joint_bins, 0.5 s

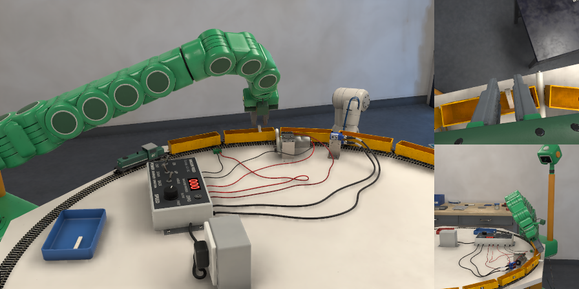R joints -37 23 -1 0 32 35 100, 588 650 68, -28 42 -86, 79 61 4, 22. Camera 1253 -516 599, -52 74 -41, 83 56 -3

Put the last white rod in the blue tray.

128 128 127 129 128 127 127 60
